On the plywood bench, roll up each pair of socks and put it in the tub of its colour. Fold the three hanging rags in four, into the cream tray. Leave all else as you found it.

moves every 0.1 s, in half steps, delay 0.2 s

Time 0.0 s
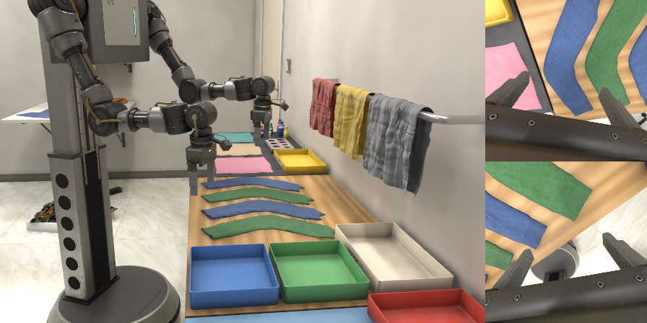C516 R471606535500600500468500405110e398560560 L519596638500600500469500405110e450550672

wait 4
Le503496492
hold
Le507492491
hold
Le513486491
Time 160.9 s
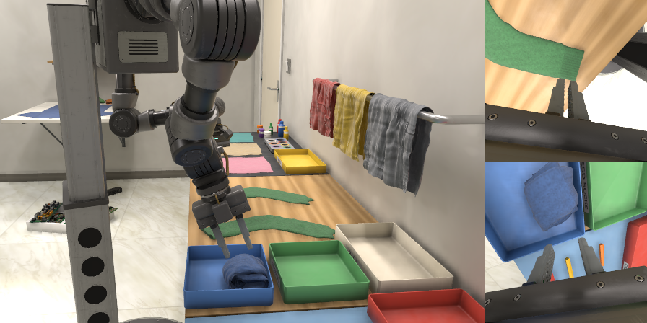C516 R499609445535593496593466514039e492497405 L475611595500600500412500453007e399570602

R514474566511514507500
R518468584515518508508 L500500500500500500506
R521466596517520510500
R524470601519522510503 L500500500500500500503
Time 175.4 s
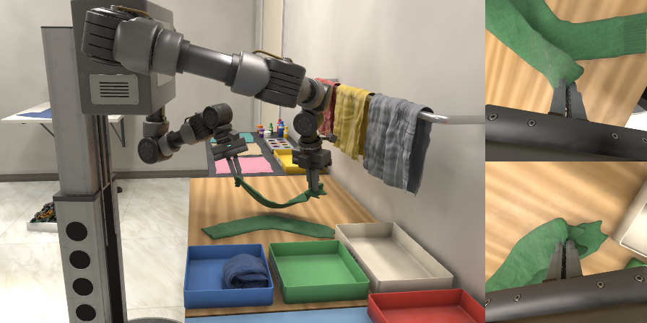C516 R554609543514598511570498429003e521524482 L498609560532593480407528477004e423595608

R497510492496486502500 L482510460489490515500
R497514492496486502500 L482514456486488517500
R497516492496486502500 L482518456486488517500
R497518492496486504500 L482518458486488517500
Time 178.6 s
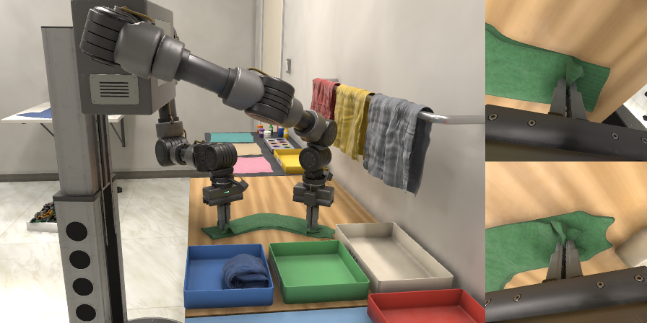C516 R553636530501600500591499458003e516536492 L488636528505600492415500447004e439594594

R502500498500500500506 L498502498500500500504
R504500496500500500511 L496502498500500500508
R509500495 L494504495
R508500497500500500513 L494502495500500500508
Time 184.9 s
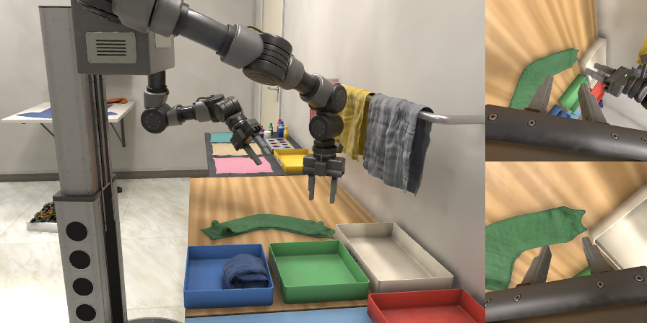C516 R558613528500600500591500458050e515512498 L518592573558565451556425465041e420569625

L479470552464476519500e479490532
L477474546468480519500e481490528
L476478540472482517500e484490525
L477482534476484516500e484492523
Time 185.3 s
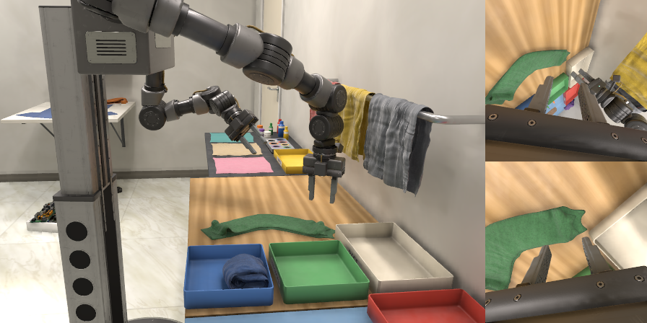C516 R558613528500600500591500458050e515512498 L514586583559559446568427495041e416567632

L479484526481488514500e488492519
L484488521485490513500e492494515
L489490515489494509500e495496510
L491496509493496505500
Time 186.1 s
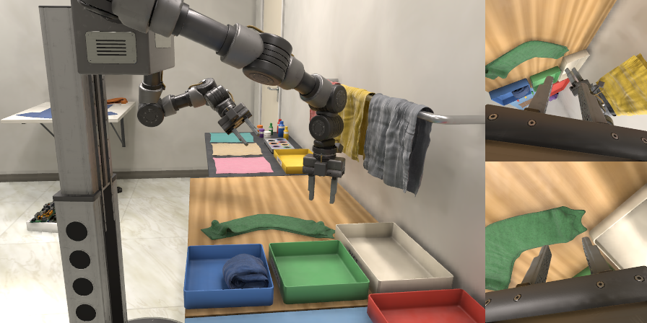C516 R558613528500600500591500458050e515512498 L509582591558557442577438515041e413565637

R484500494500494500500
R465502491500486500504
R441502484500476500500
R426502481502468500506
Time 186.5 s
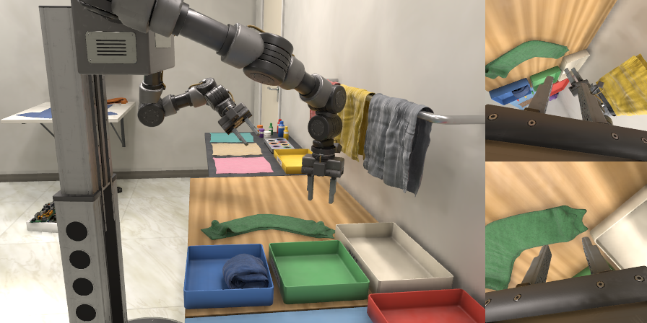C516 R555613527500600499592500462050e516512493 L509582591558557442577438515041e413565637

R414504480502464500500
R409506483502464500500
R407510489500464502500
R409510489500464502504e498504462
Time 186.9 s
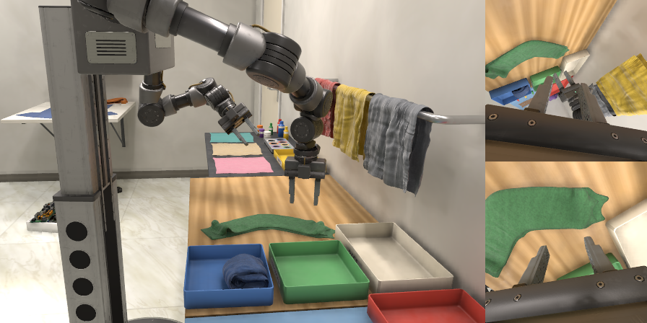C516 R540613524501600500598499482056e517513476 L509582590558557442577438515041e413565637

R406512491500464502500
R408510493500464500500
R404512499500466500500
R403512503500470500500
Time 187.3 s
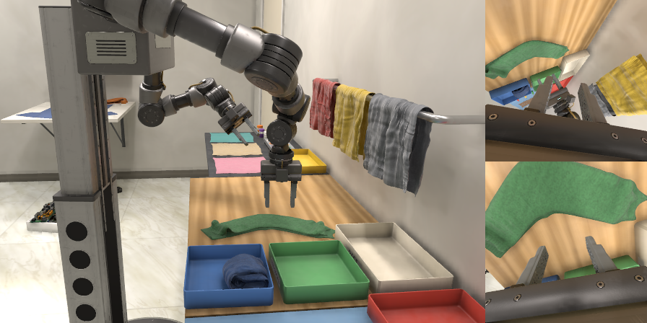C516 R522615522500600500600500506060e516514470 L509582591558557442577438515041e413565637

R405512509500472502500
R406514513500472502503e490522517
R406516515500472502500
R408518517500472500500
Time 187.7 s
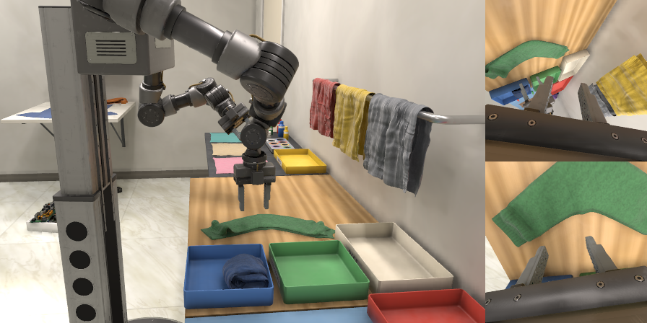C516 R506617523500600501597500523060e514518469 L509582590558557442577438515041e413565637

R414524516500470500500
R426530517500466500500
R449546511500470500500
R471556507500476500500
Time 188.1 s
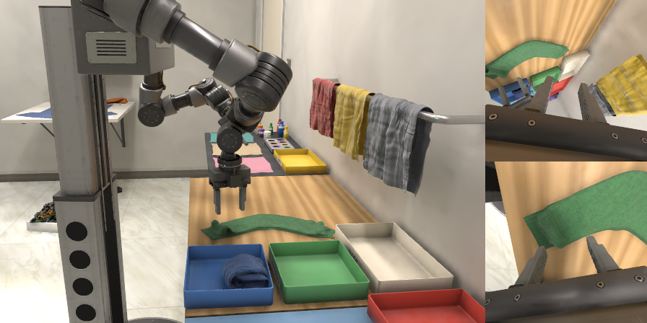C516 R488622526500600501590500544063e511525475 L509582590558557442577438515041e413565637

R490560501e481528512
R498550500e485522509
R502530498500500500500
R500512500
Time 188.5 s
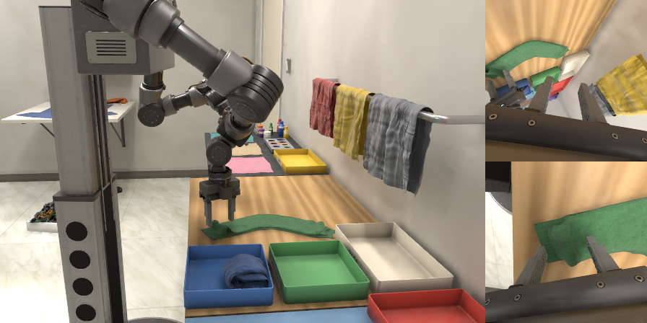C516 R484632527500600500584500554063e507530478 L509582590558558442577438515041e413565637

L500500500
hold
hold
R500500498
R500504498
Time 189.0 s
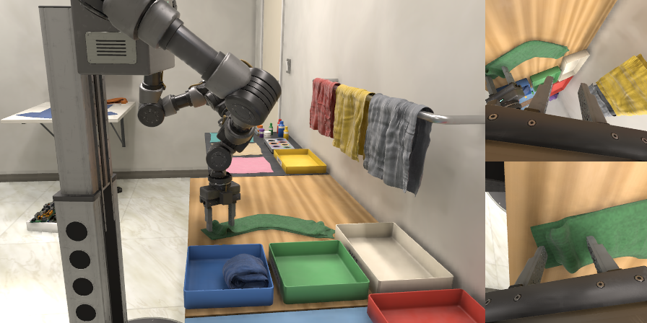C516 R484634527500600500584500553063e506532479 L509582591558557442577438515041e413565637

hold
R498506500
R500506500
R500506500
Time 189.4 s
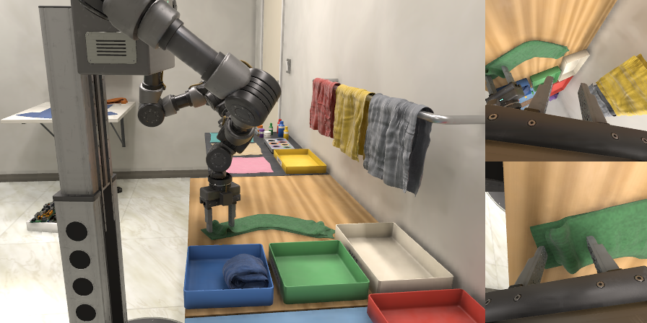C516 R484635527500600500585500553063e506532478 L509582590558557442577438515041e413565637

R500506500
R498506500
R500506500500500500494
R504506502
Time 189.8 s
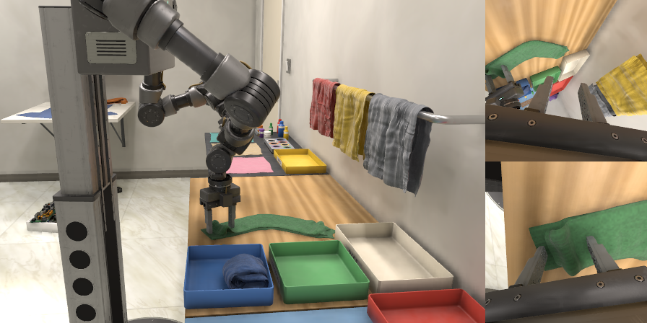C516 R484636527500600500585500553063e506533478 L509582590558557442577438515041e413565637

R506506505500500500491
R506504505
R506504503500500500494
R508504505
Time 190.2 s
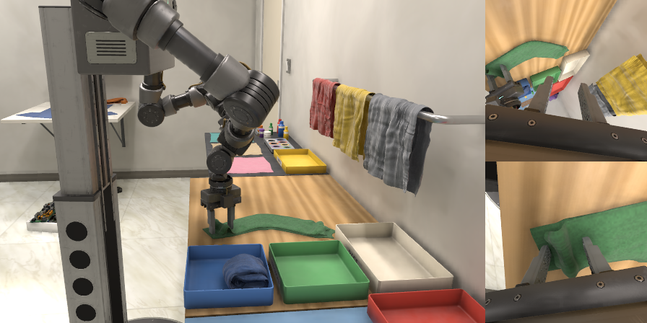C516 R485637528500600500584500553051e505533479 L509582590558557442577437515041e413565637

R506504503500500502493
R508504505
R506504503500500502494
R508504505
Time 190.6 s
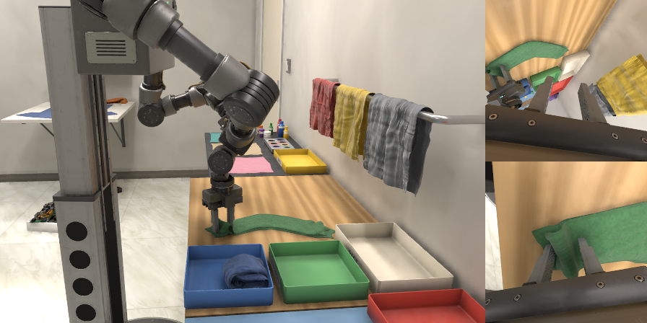C516 R486637528500600501584500554038e506533479 L509582590558557442577438515041e413565637

R506504503498500500493
R508504503
R506506503500500500494
R508504505
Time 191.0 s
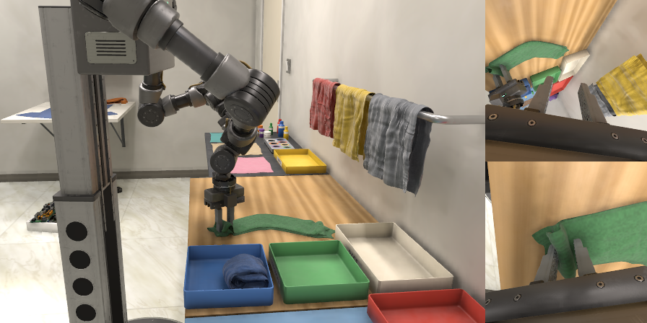C516 R487637529500600500584500554025e506532480 L509582590558557442577438515041e413565637

R506504503500500502494
R508504505
R508504503500500500494
R510504505
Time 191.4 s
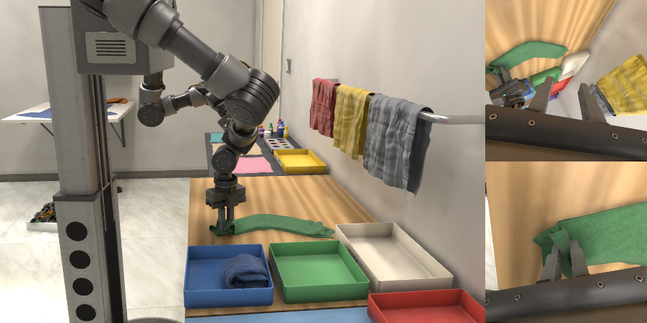C516 R488637530499600501584500554014e506532481 L509582590558557442577437515041e413565637

R508506503500500500495
R510504505500500500495
hold
R506506503
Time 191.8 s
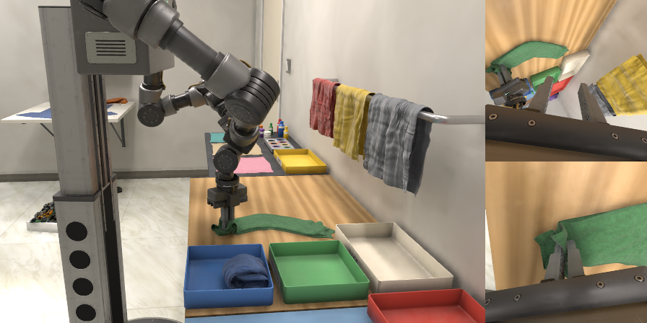C516 R489637531500600501584500554006e506532481 L509582590558557442577437515041e413565637

hold
hold
R502504500
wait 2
R502502500
R502490500
R504476500
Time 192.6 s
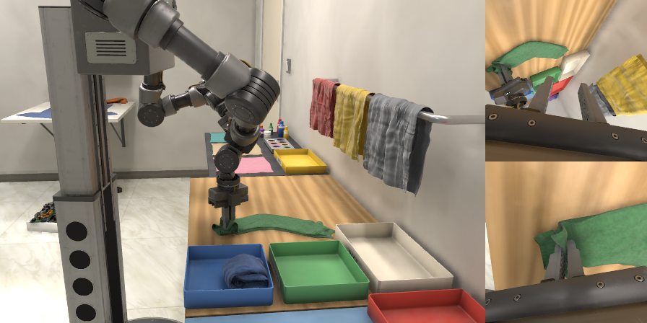C516 R490637531500600501584500554006e506532482 L509582590558557442577438515041e413565637

R506456503504500500500
R506440505508500499500
R511432507514500499500
R519430508516500500500
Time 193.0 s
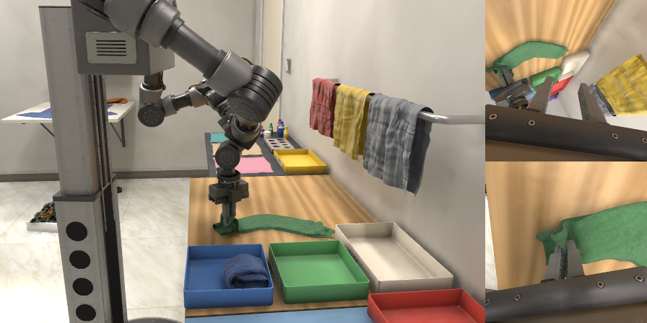C516 R491631531500600502584499554006e509528479 L509582591558557442577438515041e413565637

R525432510516500500500e524454460
R529436513516500500500e522454464
R531436513516500500500e520456464
R529434513516500500500e518458460
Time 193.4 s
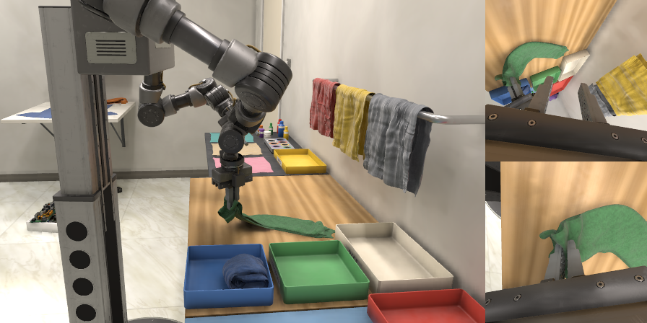C516 R494618533501599512584493553006e513520471 L509582590558557442577438515041e413565636

R525432510518500500500e514458455
R525432510520498502500
R525432510520498504500
R525432508520496504500
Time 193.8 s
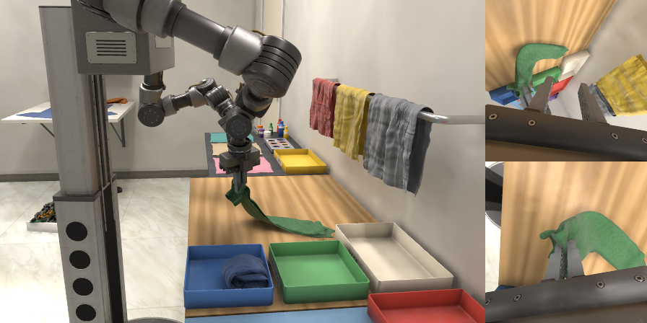C516 R500605535501597523584487552006e516512463 L509582591558557442577438515041e413565637

R525432508520498504500
R523434508520498504500
R519444508516498504500
R515458508512498501500
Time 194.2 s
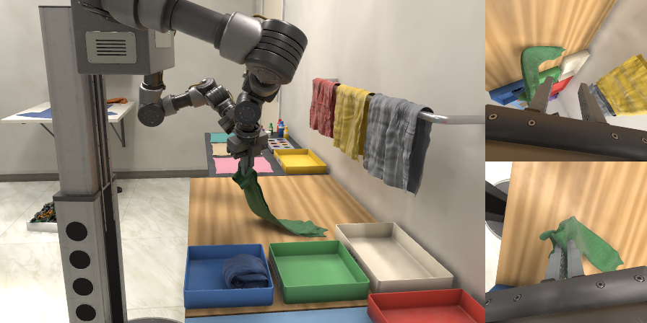C516 R504592537498594535584482552006e517505454 L509582590558557442577438515041e413565637

R508478503
hold
R500498500
hold
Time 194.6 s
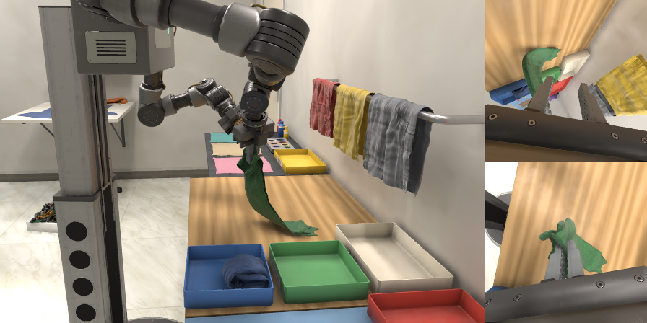C516 R507585538497591542583480551006e516502451 L509582590558557442577438515041e413565637

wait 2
R500498500502500500500
R504488500
R508474501504498502500
R514454503506496503500
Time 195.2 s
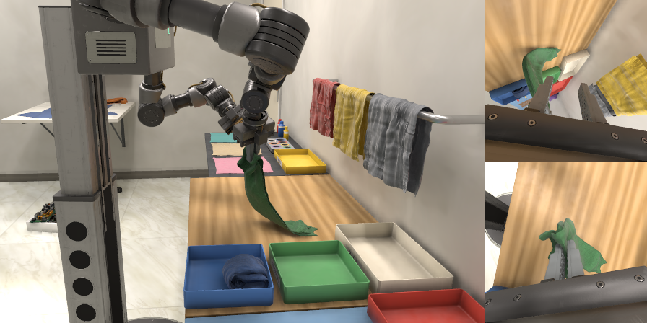C516 R507584538496591542583479551006e516502450 L509582590558557442577438515041e413565637

R518440504508496503500e506458484
R520432504510496503500e506450484
R520430504510496505500
R518430504510496505500
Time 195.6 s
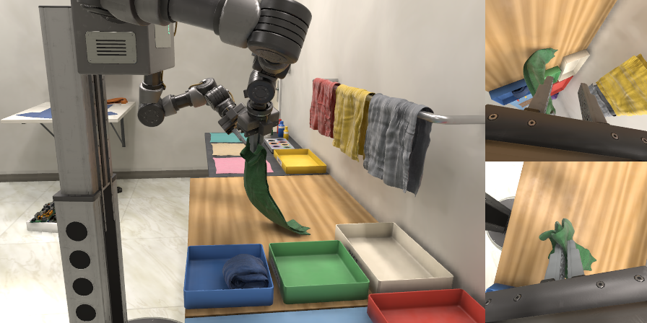C516 R510574538494589546582478552006e517495447 L509582590558557442577438515041e413565637

R518430506508496505500
R518430504508494503500
R518430506508494503500
R517430508510490501500
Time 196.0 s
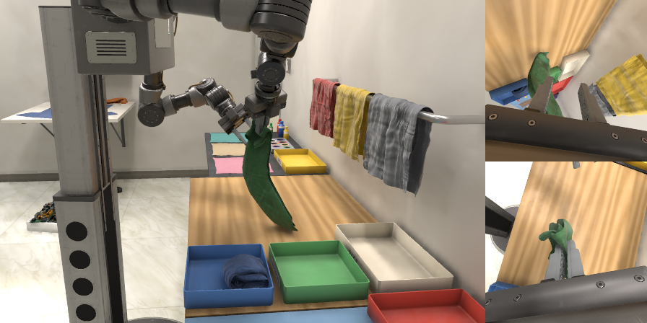C516 R514561539490586550582478554006e518487444 L509582590558557442577438515041e413565637

R515432510508486499500
R515432513508484497500
R514430517508484497500
R512430521508486497500e503456506
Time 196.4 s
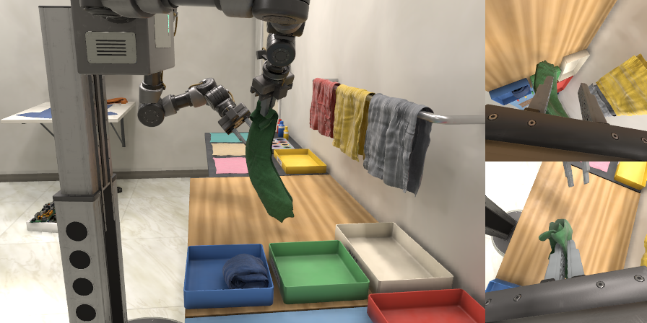C516 R516549540487583554578475558006e518481443 L509582590558557442577438515041e413565637

R512432523508486497500e503454510
R512434525508486497500
R510436525508484497500
R508446521506486497500
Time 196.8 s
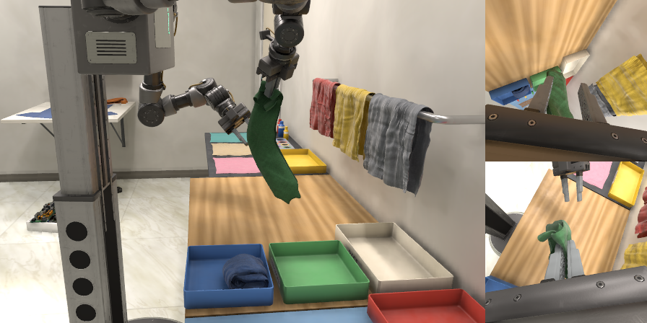C516 R519535545482580557571470564006e518471445 L509582590558557442577438515041e413565637

R507460515504490498500
R503476510
hold
hold
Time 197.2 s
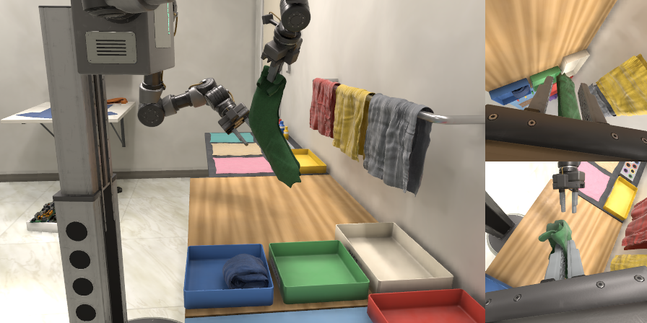C516 R521527548480579558566467568006e519467447 L509582591558557442577438515041e413565637

hold
hold
hold
hold
